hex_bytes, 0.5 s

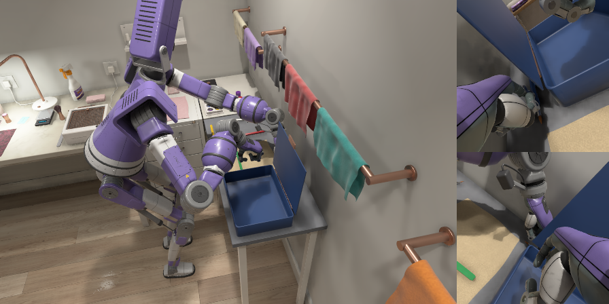R 33 915 992, -9 100 -2, 96 9 25, 11, tips 18 28 106, 17 65 107, 6 44 74, -10 40 66. L 172 1007 1056, 0 100 0, -34 0 94, 0, tips 33 -78 95, 28 -106 124, 5 -40 64, -10 -38 59. Base. Camera 1757, -4 65 76, 100 6 0

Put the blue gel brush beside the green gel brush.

800800800800800800E1680080080080080080080080080080080080080E7C3841800800800FFF80080080080480D807800800800800800800800800800
